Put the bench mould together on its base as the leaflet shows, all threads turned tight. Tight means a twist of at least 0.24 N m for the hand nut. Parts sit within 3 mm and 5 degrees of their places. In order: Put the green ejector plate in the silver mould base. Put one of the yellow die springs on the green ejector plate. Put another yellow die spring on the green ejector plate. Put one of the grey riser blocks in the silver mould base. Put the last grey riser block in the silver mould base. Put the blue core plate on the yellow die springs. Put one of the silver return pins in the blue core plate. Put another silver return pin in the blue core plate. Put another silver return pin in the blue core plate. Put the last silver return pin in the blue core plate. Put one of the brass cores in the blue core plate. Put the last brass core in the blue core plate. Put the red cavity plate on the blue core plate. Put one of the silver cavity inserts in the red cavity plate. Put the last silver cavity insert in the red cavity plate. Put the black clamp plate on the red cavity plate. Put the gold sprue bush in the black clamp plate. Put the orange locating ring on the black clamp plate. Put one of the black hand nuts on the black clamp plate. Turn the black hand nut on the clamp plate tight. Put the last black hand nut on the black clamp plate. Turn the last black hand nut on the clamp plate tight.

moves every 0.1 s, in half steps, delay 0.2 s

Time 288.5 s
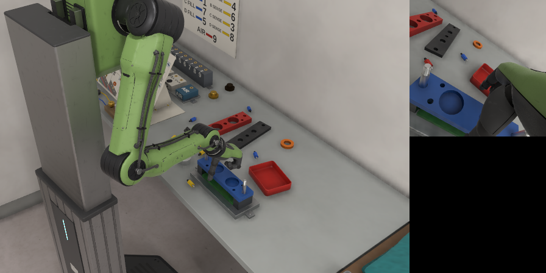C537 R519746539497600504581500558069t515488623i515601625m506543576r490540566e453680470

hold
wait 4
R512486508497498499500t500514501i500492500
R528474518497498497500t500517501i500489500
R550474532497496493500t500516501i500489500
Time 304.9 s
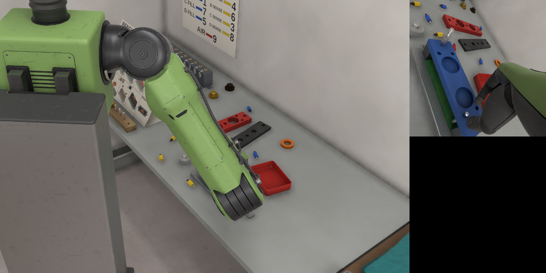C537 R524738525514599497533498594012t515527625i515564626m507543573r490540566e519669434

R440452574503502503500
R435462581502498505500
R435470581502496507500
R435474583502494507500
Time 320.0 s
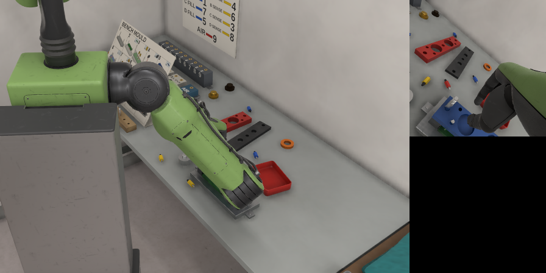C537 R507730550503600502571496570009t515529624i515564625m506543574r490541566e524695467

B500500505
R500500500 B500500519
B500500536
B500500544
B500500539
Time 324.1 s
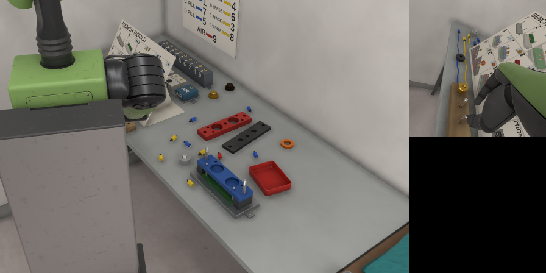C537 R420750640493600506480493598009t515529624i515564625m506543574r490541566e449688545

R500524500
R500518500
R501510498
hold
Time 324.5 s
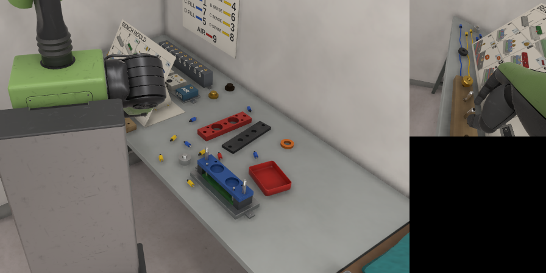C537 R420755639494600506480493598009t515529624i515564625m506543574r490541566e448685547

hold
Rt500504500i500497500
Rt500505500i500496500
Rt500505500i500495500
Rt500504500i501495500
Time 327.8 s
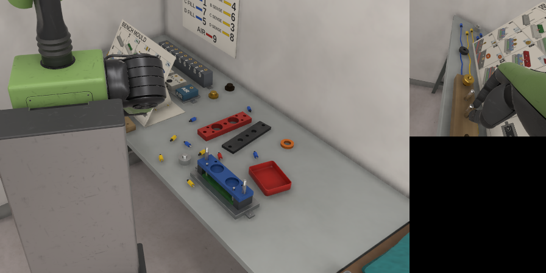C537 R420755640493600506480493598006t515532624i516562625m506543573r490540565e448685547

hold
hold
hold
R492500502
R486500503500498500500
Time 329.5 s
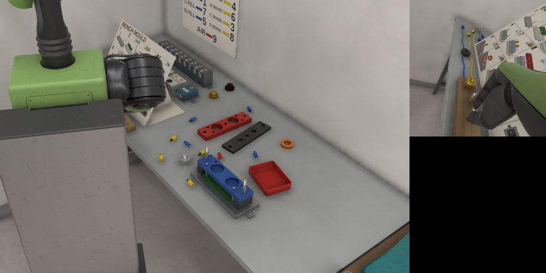C537 R418755640493600506479493597001t515533625i516556626m506543575r490541566e447683548

Rt500504499i500497499
Rt501510498i501494497m500500498r500500499
Rt501514496i501490495m500500497r500500497
Ri502489496m500500497
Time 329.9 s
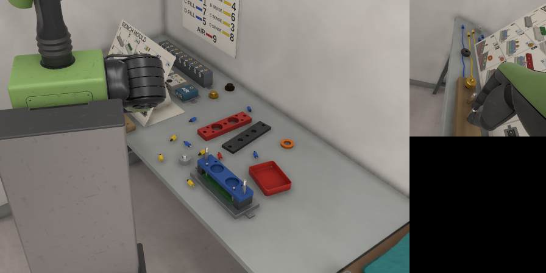C537 R418755640493600506479493597000t515535624i516553625m506543574r490541565e447683548

Rt501511497i502489496m500500497r500500497
R502500501m500500497r500500497
R504500501500502500500m500500497
R507500500m500500497r500500497
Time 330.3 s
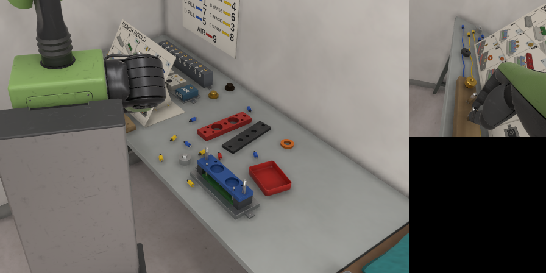C537 R418755640493600506479493598000t515535624i517553625m506543570r490541561e447683548

R507500500500502500500
Rm500500497r500501497
hold
Rm500500497r500501498
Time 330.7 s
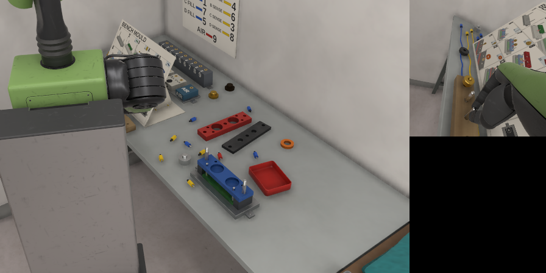C537 R419755640493600506480493598000t515535624i517553625m506544566r490541558e448684548

hold
R500498500m500501498r499501499
R500484500
R503468499
R512458493500502500500
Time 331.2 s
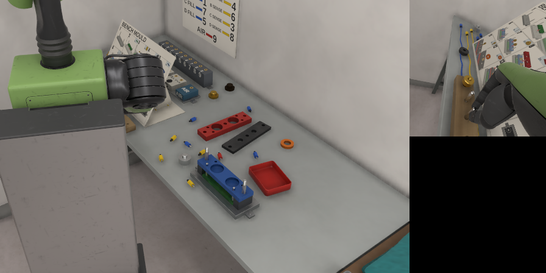C537 R419752640493600506480493598000t515535624i517553625m506545564r489543556e448685547

R526458486499506502500
R554468474496514502500
R580480460496520502500
R587488443495526504500
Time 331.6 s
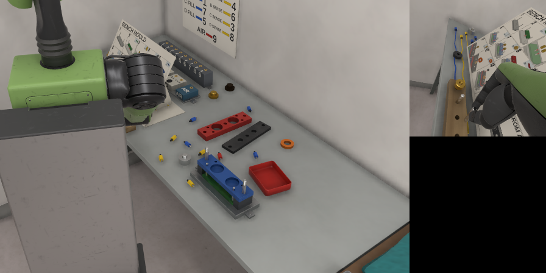C537 R428744636493600505488494599000t515535624i517553625m506545563r489543556e452693540

R585492432494528505500
R585496429496526502500
R589500437498522499500
R595506456499526497500
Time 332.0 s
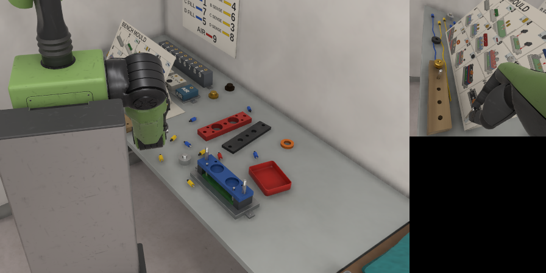C537 R444743623491600504505497600000t515535624i517553625m506545563r489543556e464705526

R600512474497528498500
R593512477494530498500
R580510472493530500500
R560510473494524501500
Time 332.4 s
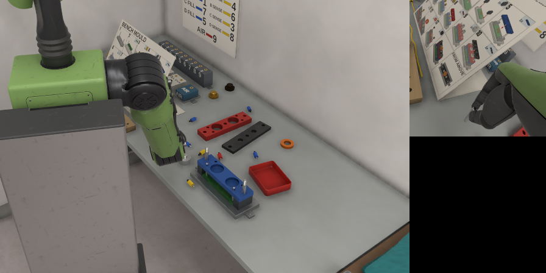C537 R465745615493600503525498597000t515535624i517553625m506545563r489543556e478708519

R542510478498514499500
R523506487498506499500
hold
hold
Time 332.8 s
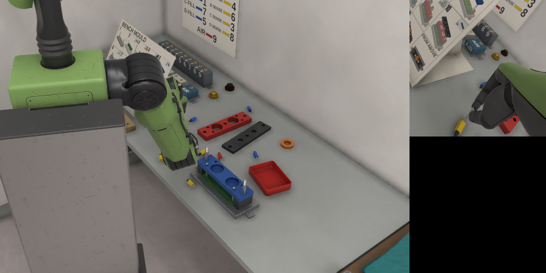C537 R474747611493600502537501593000t515535624i517553625m506545563r489543556e484708515

R500500500
hold
R501500498500500500500 B498500492
R500500500 B496500477
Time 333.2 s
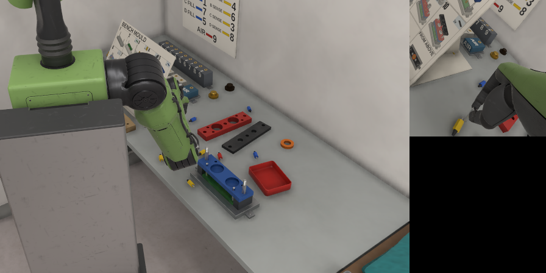C537 R475747611493600502537501593000t515535624i517553625m506545563r489543556e485708515

R501500498 B493500459
R502498497 B491500446
Rt502512496i502490496m500501499r500501499 B489501437
R501498498 B488501433
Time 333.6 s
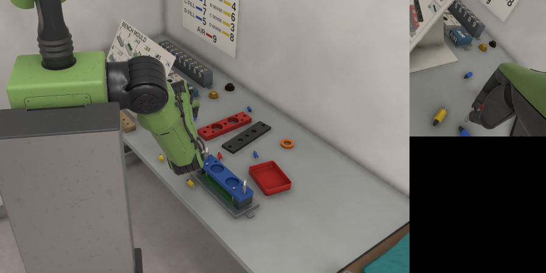C537 R495747600494600503549501587000t515535624i517553625m506545563r489543556e491708506

R501500498 B488501433
B489501437
B490500446
R499500502 B492500460
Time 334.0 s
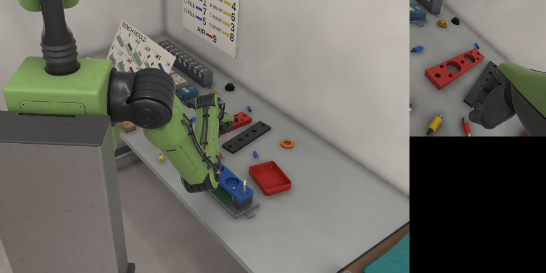C537 R520747581494600504564501577000t515536624i517553625m506546563r489544555e501708487

R497500503500500500500 B495500474
hold
R497500504
hold
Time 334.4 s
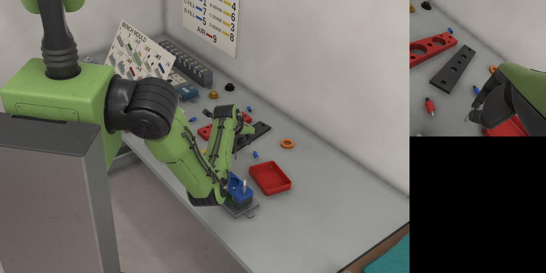C537 R531747570494600505570501571000t515536624i517553625m506546563r489544555e503708478

hold
hold
R500496498
R500482490500502500500
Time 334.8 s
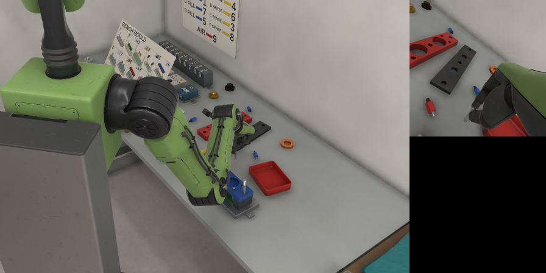C537 R530747571494600504570501572000t515536624i517553625m506546563r489544555e503708479

R499468475500506498500
R500462451500510498500
R501464429500514498500
R500472414502518498500
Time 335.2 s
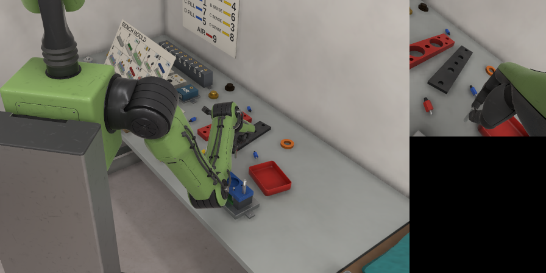C537 R530740563496600505574500568000t515536624i517553625m506546563r489544555e505708474

R499478406502518498500
R500484404500518498500
R499488408500518498500
R500494414500516498500
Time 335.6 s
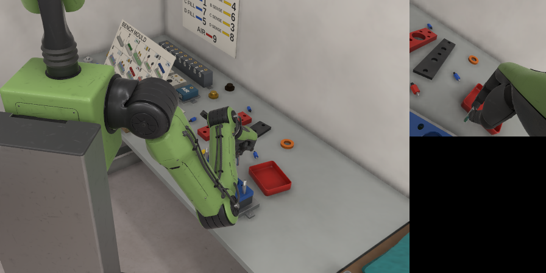C537 R531735543498600507582498557000t515536624i517553625m506546563r489544555e512707455

R499498424500512498500
R500504443500508500500
R500506461500506500500
R500504480
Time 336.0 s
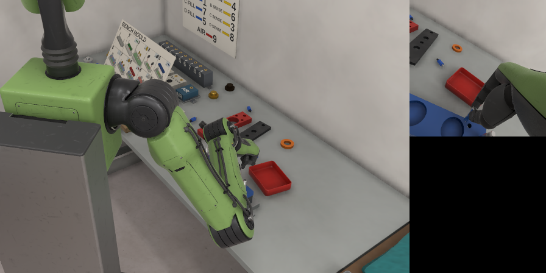C537 R531735528499600509586496550000t515536624i517553625m506546563r489544555e518702439

R499502494
hold
hold
hold
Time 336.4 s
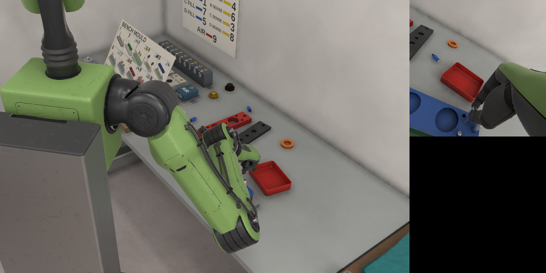C537 R531735526499600508587497549000t515536624i517553625m506546563r489544555e519700437

hold
R500500500
hold
R500500498
hold
R500500500
hold
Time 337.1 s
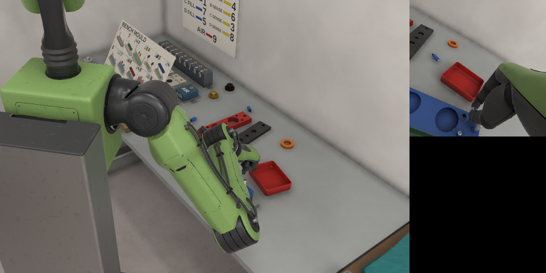C537 R531736526499600508587496549000t515536624i517553625m506546563r489544555e520700437

R502502502500504502500
R507504504504512503500
R511506504505516505500t503511496i501490496
R513508505505518505500
R511508504505514505500
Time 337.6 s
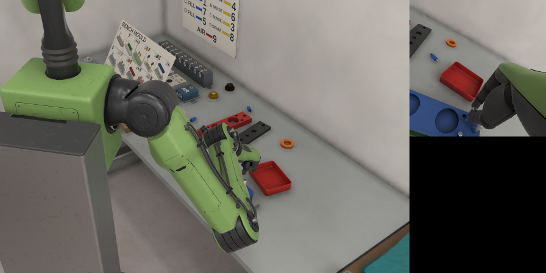C537 R532736527498599510590497544000t515536624i517553625m506546563r489544555e519700438

R508506502504510503500
R504508501
R502510500500498500500t501507498i501493498
R500518500500494500500t499504499i500496499m500499501r500499501
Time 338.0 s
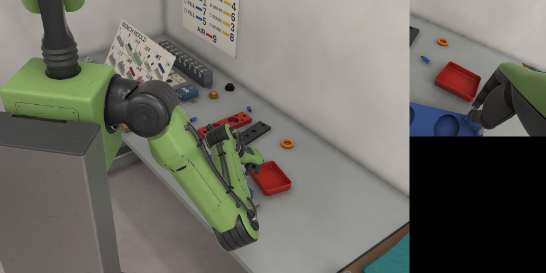C537 R534738528496599513593499536000t517536624i517554625m506546563r489544555e519701439

R500530500500490500500m500499502r501499502
R500538500500486500500i501495498m500499503r501499503
R498538500502486500500
R498528500502490500500
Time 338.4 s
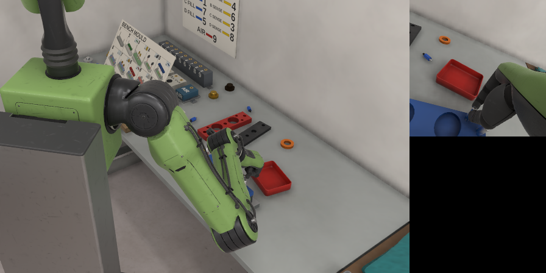C537 R534744528495599513591499542000t516535624i516554626m506545564r490542557e518701437

R500514500500496500500
Rt501506499m500500501r500499501
Rt501506499i501493498r500499500
Rt501507498i501492497m500500499r500500499
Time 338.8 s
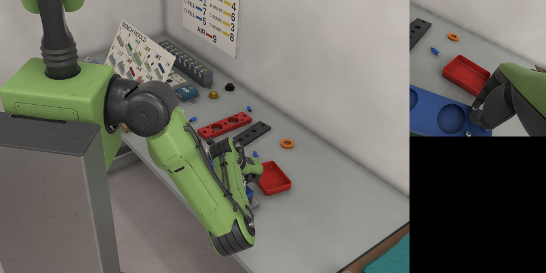C537 R533747528494599513589499546000t515536624i517554625m506544566r490543558e517701435

Rt501503499i501496499m500500499r500500499
Rt500499500i500500499r501500500
Rt500498500i500502500r500499500
Rt501496500i500503500
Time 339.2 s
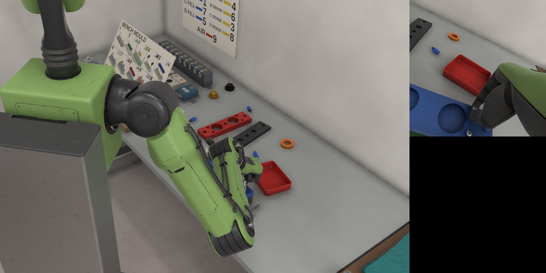C537 R533747528494599513588499547000t514536624i516555625m506544565r490543558e517702435

Rt501494500i500504500
Ri500504500
Rt501494501i500505501
Rt501494502i499504501r501499501
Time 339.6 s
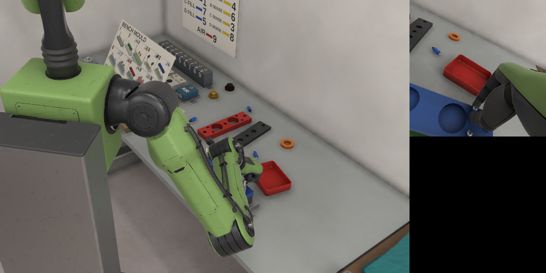C537 R533748528494599513588499547001t514534623i516557625m506544565r490544558e517702436

R506488499500506500500t502490502i499505500m500500502r501497504
R506466499500512498500t502488503r501498504
R506452520499508496500m500498505r500495507
R507456553491492492500t500501500r500498505
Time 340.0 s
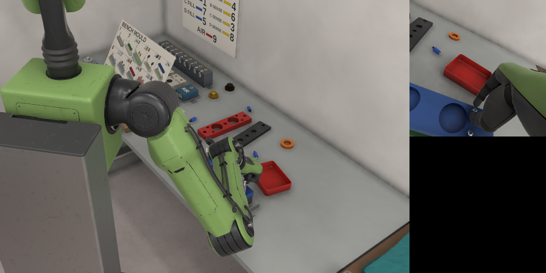C537 R533747528494599512589500545010t515528624i516562625m507544566r490542561e517702437

R507474575488478491500t500505499m500499504
R506492577487474493500r500501501
R503502564491476496500m500500502
R501506545495482497500m500500502
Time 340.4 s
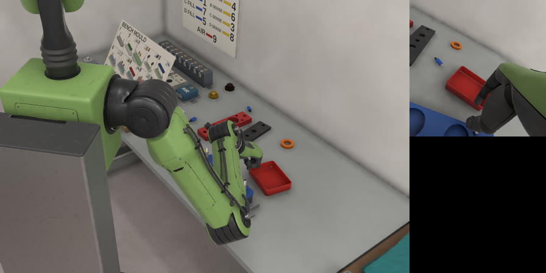C537 R534740540498600506585499553011t515527624i516564625m507543571r490540566e514706453

R501506525496488497500
R500504510m500501502
hold
hold
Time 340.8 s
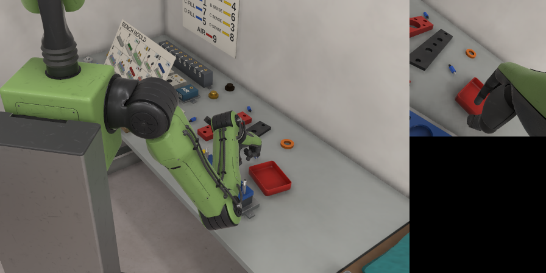C537 R534741548500600501578500562010t516529624i516564625m507543573r490540566e511708460

hold
B501500504
B506500515
B511500532
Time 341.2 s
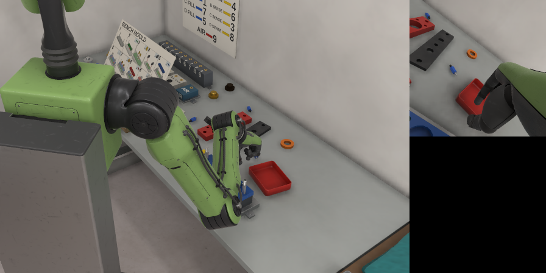C537 R534741549500600501578499563010t516529624i516564625m507543574r490540566e511708460

R499502506 B517501548
R496502507 B521501560
R496500505 B523501567
B523502568
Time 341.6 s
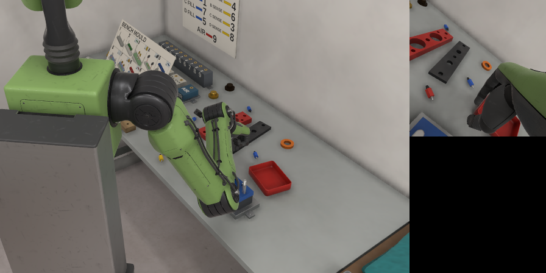C537 R518741572499600501567500574010t516529624i516564625m507543574r490540566e509708477

R499498497500500500500 B523502567
B520501557
B516501545
B511501531
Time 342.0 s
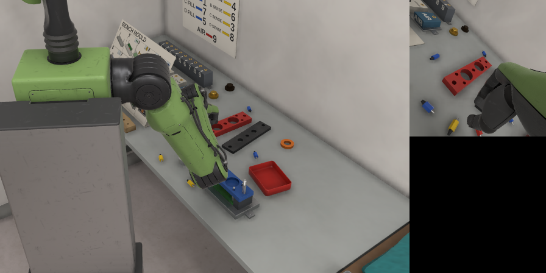C537 R496741594499600501554500584010t516529624i516564625m507543574r490540566e502708502

B506500515
R503498495
hold
R501500498
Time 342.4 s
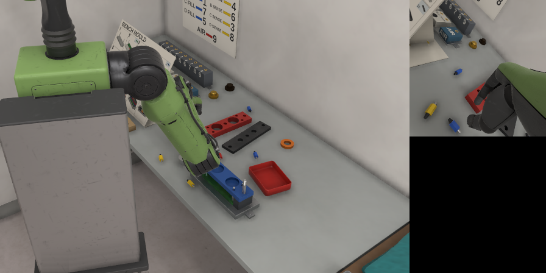C537 R488741601499600501549500587010t516529624i516564625m507543574r490540566e500708509

hold
hold
hold
hold
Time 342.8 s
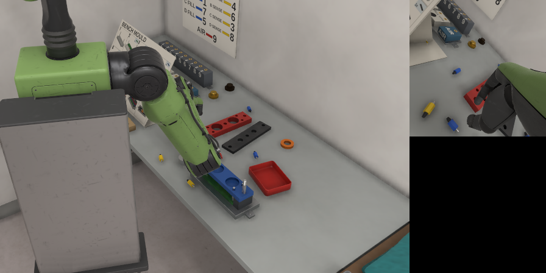C537 R488741600499600501549500587010t516529624i516564625m507543574r490540566e500708509

R481492511500492500500
R456488526502484501500
R436490541502476501500
R422494551502468501500
